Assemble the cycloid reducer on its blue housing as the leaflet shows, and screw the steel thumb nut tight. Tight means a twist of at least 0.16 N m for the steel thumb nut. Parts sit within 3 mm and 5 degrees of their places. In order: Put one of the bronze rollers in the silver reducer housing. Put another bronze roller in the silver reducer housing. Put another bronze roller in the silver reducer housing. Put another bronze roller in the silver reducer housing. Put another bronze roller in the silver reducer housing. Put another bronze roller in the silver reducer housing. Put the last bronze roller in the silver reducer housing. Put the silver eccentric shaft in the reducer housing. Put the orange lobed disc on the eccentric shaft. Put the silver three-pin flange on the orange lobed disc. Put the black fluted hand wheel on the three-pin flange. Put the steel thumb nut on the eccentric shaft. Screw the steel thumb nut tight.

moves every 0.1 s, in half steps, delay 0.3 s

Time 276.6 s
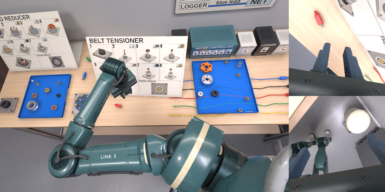C566 R680633257500600500585500448110e671562184 L465667325500600500581500558026e434615257

L633502497499522497500
L634498496499522497500
L633494491501522498500
L632490489501522498500
L633488487498522499500
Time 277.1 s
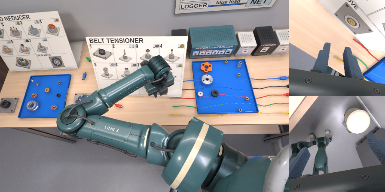C566 R680633257500600500585500448110e671562184 L501670325500600500591500540026e437611285

L634488483498522499500e618460621
L633492480501522498500e631462602
L631498480501522498500e643470583
L630510477499520497500e645482564
L630522475499518497500
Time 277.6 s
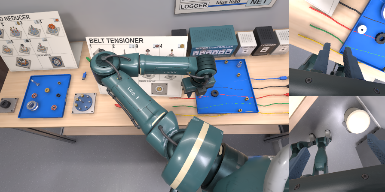C566 R680633257501600500585500448110e671562184 L536667321499600499598501521026e462601322

L624532475501516498500
L610540479501510498500
L594544482501506498500
L576542487501504498500
L556538491
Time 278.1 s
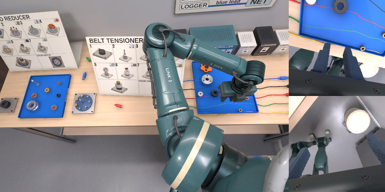C566 R680633257500600500585500448110e671562184 L570671315499600499600501503026e501598338

L533530494
L518520497
hold
L502502501
hold
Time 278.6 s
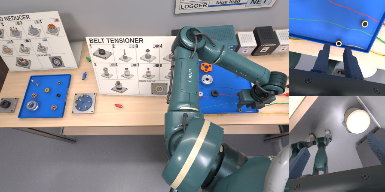C566 R680633257500600500585500448110e671562184 L588681311499600499600501500026e521605338

hold
L500520500500502500500
L500540500
L500544500
L502538501e504514499
L500526500e504506499
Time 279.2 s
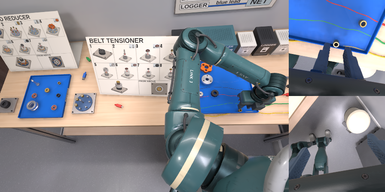C566 R680633257500600500585500448110e671562184 L588684312500600500600500499026e522606338

L500514500500500500484
hold
hold
L500500500
L500500500500500500495
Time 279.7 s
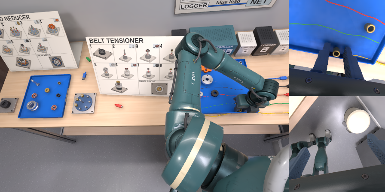C566 R680633257500600500585500448110e671563184 L588693311500600500600500499025e524610338

hold
L500496500
L497480501
L493460502
L469442505500498500500
L442430510500496500500
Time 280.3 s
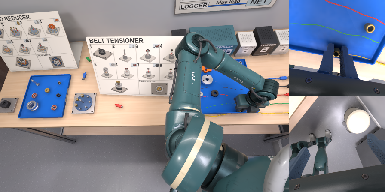C566 R680633257500600500585500448110e671563184 L588692311500600499600500499013e524610338

L413432516500494500500
L394440520499492502500
L383454523499490502500
L379466523499486502500e362486465
L372482525499484502500e353498448
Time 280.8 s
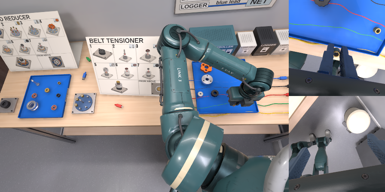C566 R680633257500600500585500448110e671563184 L573676314501600500600499502013e509601339

L372494525499484502500e359514430
L370504523499482502500e362524413
L369510520499482502500e368532396
L368512518499482502500e384540380
L367510513499482502500e400540368
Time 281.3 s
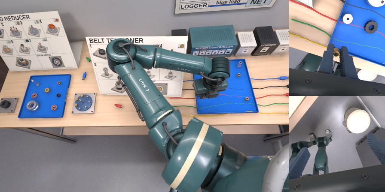C566 R680633257500600500585500448110e671563184 L540669321501600500599499516013e470600327

L369504508499482502500e418542357
L364498504501482503500e440536354
L367494501501482503500e459530360
L368490499499482502500e477524372
L367488496499482502500e489518385
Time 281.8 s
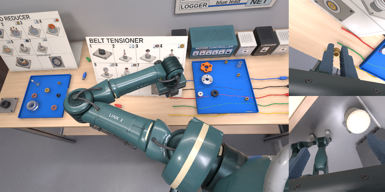C566 R680633257500600500585500448110e671563184 L505671324502600499595499533013e440610293

L367488494499482502500e498512403
L365488494499482502500e503506419
L367488494499482502500e505500439
L366492492499482502500e506498449
L366496492499482502500e505496466
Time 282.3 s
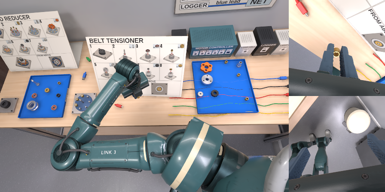C566 R680633257500600500585500448110e671562184 L470668323502600500588499548013e434617259

L364504491501482503500e504498474
L370512493501482503500e502498488
L370524493499484502500e499500502
L374534492499486502500e498502512
L386544494499490502500e497506522
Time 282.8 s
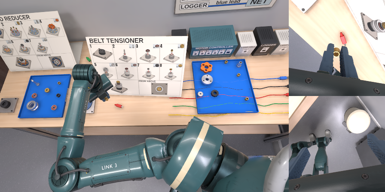C566 R680633257500600500585500448110e671562184 L434667321501600500579499562013e436617246

L400550497499494504500e496508532
L420550499501496504500e499514529
L441544500
L462536500
L479528501
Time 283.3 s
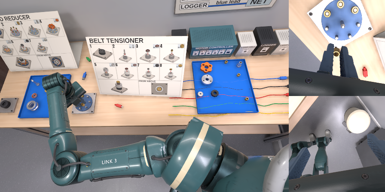C566 R680633257500600501585500448110e671563184 L404678319501600500572499569013e435618250

L491514501
hold
L500500500
hold
hold
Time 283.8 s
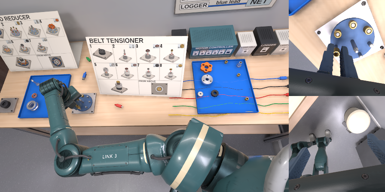C566 R680633257500600500585500448110e671562184 L397685319500600500572500570013e435620255

L501504498
L501508498
L500508500
L500508500
L500510500
L500514500
L500514500499498497500
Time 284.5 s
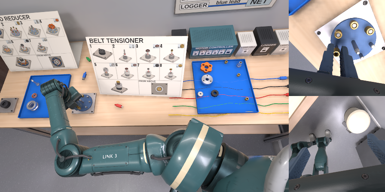C566 R680633257500600500585500448110e671562184 L397687319500600500572500570013e435621255

L500514500
L500508500500500500500
hold
hold
L500502500500500500510
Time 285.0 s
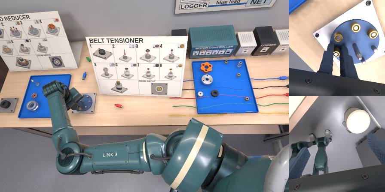C566 R680633257500600500585500448110e671562184 L397690319501600500571499570013e435622256

L500502500500500500507
hold
hold
L500488500
L500470500e500496494
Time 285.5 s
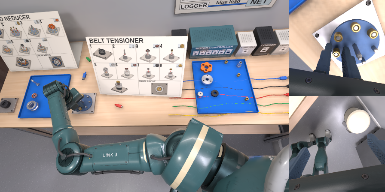C566 R680633257500600500585500448110e671562184 L397690319501600500571500570020e435622256

L500456500
L502448501
L520448502
L551454506
L580462507500500500506e503496472
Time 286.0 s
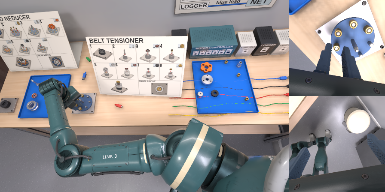C566 R680633257500600500585500448110e671562184 L397683319501600500571500570020e435621255

L602464508e504498470
L616464511e503498478
L623468511499502497500e501498490
L625470511
L625474511e498500512
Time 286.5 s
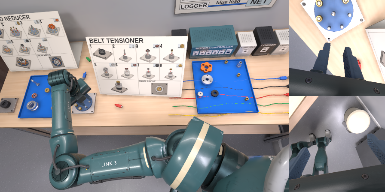C566 R680633257500600500585500448110e671562184 L419670321500600500571500570026e435617247

L628474513500502500500e496504524
L627478512e494500536
L627482510499502497500e493498546
L627484510499502497500e493496559
L630490509e498496577
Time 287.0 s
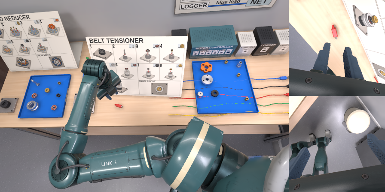C566 R680633257500600500585500448110e671562184 L450664323499600500572500569026e435616249

L632496509501502498500
L631500511501504498500
L628504513
L630508515
L628508519499502497500
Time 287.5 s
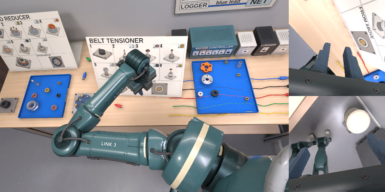C566 R680633257500600500585500448110e671562184 L488661326500600500574500567026e435613274

L627504525
L625502528501502498500
L628502534
L627500537501502498500e611468604
L622502538
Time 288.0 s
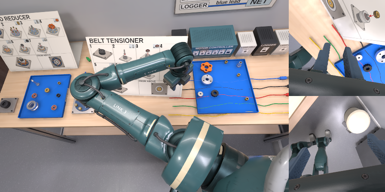C566 R679633257501600500585500448110e671562184 L522662331500600499575501566026e450604310

L622504540501502498500
L624512541
L622518544501502498500
L620526546503502499500
L617536542503502499500
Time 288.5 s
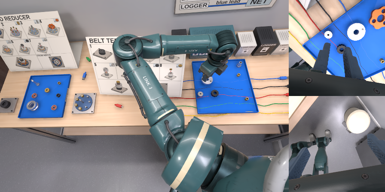C566 R680633257501600500585500448110e671563184 L552663340500600499576501565026e475599330

L609542540
L599546539
L582546533
L563542527
L546536521
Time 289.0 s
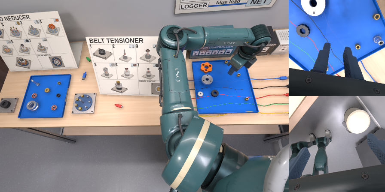C566 R680633257501600500585500448110e671562184 L583672351499600499577501564026e508602339

L529528516
L513518511
L504510506501502498500
L501502503
hold
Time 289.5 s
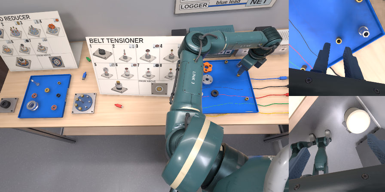C566 R680633257500600500585500448110e671562184 L596682356500600499577501564026e526609338

hold
L499520502
L499540502e511510497
L500546500e509516497
L502538501
L500526500
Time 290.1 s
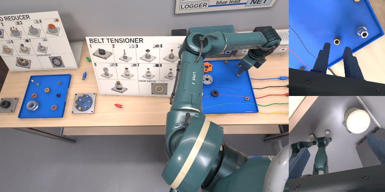C566 R680633257500600500585500448110e671563184 L597684357501600500577500564026e526611337

L500512500500500500484
hold
hold
hold
L500500500500500500495
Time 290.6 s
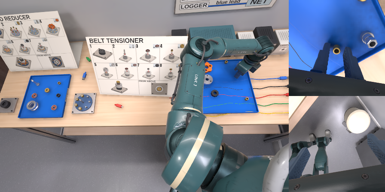C566 R680633257500600501585500448110e671563184 L597693357500600499577500563018e528614337

hold
L500496500
L498480499
L489460496
L463440486
L436430477
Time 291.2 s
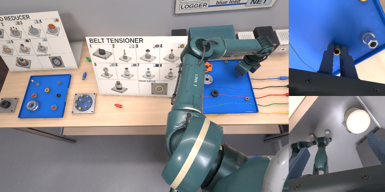C566 R680633257500600500585500448110e671563184 L597691357500600499577500563013e528614337

L410432466
L394440459
L384452456
L380460456
L380466456e378484466
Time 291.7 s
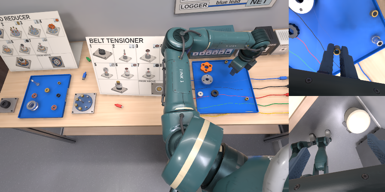C566 R680633257500600500585500448110e671563184 L581676351501600500577499563013e512605339

L378472456e380486454
L374478454
L375486457
L371492462
L371498464
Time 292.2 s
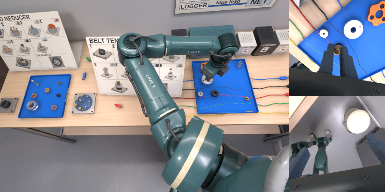C566 R680633257500600500585500448110e671562184 L549666339501600500577499563013e478599331

L369502470
L368506473
L366504479
L366502484e449534359
L365502487e466532365
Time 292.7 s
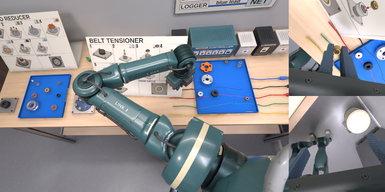C566 R680633257500600500585500448110e671563184 L514664329501600500577499563013e447606305

L367502490e481522378
L364502491e491514392
L364504491e499510407
L366508492e503506425
L366512492e505500441
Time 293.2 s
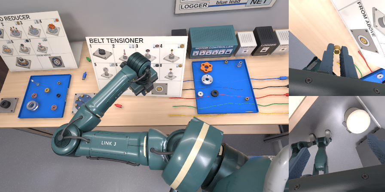C566 R680633257500600500585500448110e671562184 L479665325501600500577499563013e434614268

L365518489e505498453
L367522490501500503500e505500466
L368526491e504502482
L373532490e501502496
L381538490e499506508
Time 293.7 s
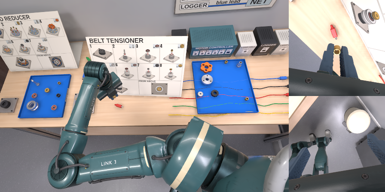C566 R680633257500600500585500448110e671563184 L443668323501600500577499563013e435616249

L396542491e499510515
L414544493
L439544495
L463538498
L483530501
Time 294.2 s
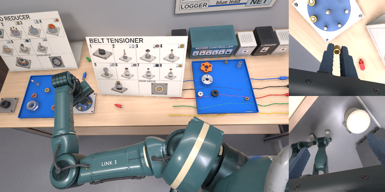C566 R680633257500600501585500448110e671562184 L412678320501600500577499563013e435617249

L496516501
hold
hold
L498502499
L498506499
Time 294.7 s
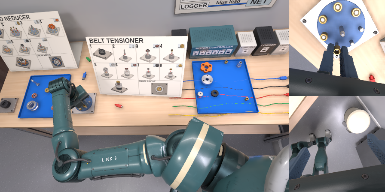C566 R680633257500600500585500448110e671562184 L405685319500600500577499563013e435619252

L500508500
L500508500
L500510500
L500514500
L500514500
L500512500e501512503
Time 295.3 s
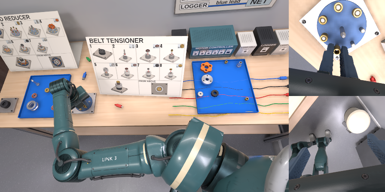C566 R680633257500600500585500448110e671562184 L405687319500600500577499563013e435620252

L500508500
hold
hold
hold
hold
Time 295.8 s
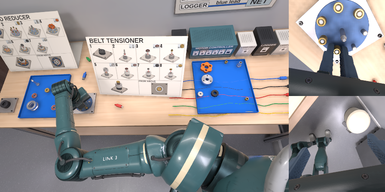C566 R680633257500600500585500448110e671562184 L405690319501600500577499563013e436621252

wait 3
L501502498500498500510
L501502498500498500507
hold
hold
L499490502
L502472501
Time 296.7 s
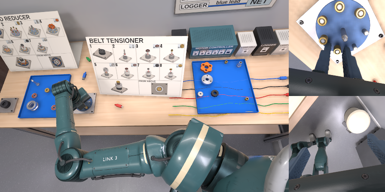C566 R680633257500600500585500448110e671562184 L405690319500600500577499564020e436621252

L519454500
L546442500e499480479
L577440504500500500506e501488477
L601442506e502490480
L614450506e501488484
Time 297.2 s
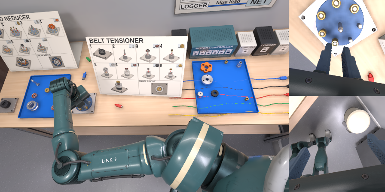C566 R679633257500600500585500448110e671562184 L408683319500600500577500564020e435619251

L622460506e499494496
L628472506e498498506
L628482508e497500522
L628494508e494500536
L632502508e494500551
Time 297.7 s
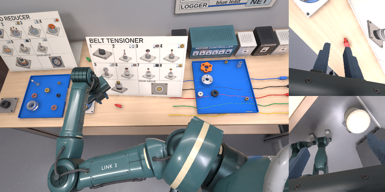C566 R680633257500600500585500448110e671563184 L438669321500600500577500564026e436616245

L630506507e494500563
L632508508e497498581
L630510507e502496597
L633510506e509488614
L631506505e523480630
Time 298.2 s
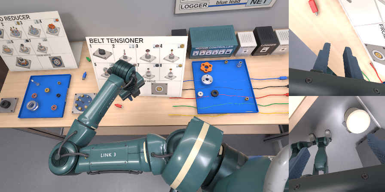C566 R680633257500600500585500448110e671562184 L472668322499600500577500564026e434615256

L631502505e535472638
L633496504e557466647
L632492503
L632488503
L634488502
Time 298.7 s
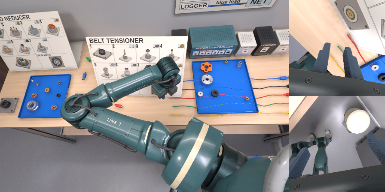C566 R680633257501600500585500448110e671562184 L511670324499600500577501564026e442609296

L634488502
L632490501
L630496501e637474570
L635502500e639480556
L635510500e636492540
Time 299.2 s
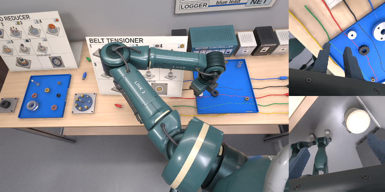C566 R680633257500600500585500448110e671562184 L543667324499600500577501564026e466600324

L628522500e635506525
L622534500e626516514
L611542501e613522503
L592542501
L575540502
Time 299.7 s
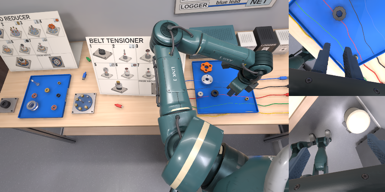C566 R680633257501600500585500448110e671562184 L580671324499600500577501564026e510598339

L552536502
L532530504
L518518504
hold
L502502501
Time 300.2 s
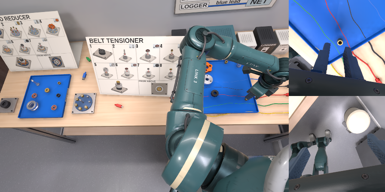C566 R680633257500600500585500448110e671562184 L597681324499600500577501564026e527603337

hold
hold
L500520500
L499540502
L499546502
L500538500
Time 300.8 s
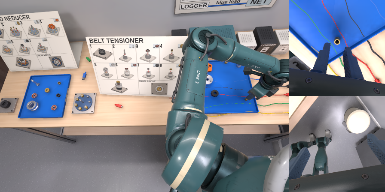C566 R680633257500600500585500448110e671562184 L599683324500600500577500564026e529605337

L500526500
L500514500500500500484
L500506500
hold
hold
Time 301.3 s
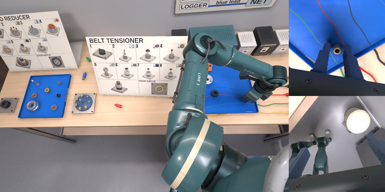C566 R680633257500600500585500448110e671562184 L599693324500600500577500564026e530610336

L500500500500500500495
hold
L500498500
L494484500
L485466501
L462446500
L437434500
L413430501e411452509
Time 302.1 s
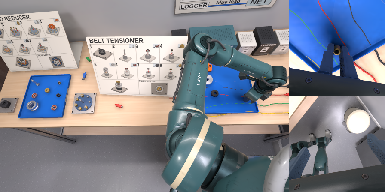C566 R680633257500600500585500448110e671562184 L598692324500600500577500564013e530610337

L396432502e392454502
L386444501e378468494
L379458502e373478482
L375476503
L373488503
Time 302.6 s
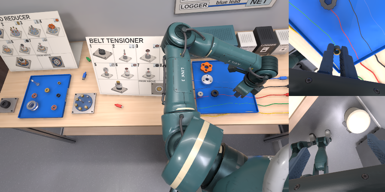C566 R680633257500600500585500448110e671563184 L580675324500600500577500564013e509599339

L371498502
L369504501
L367508501
L371510502
L371508502
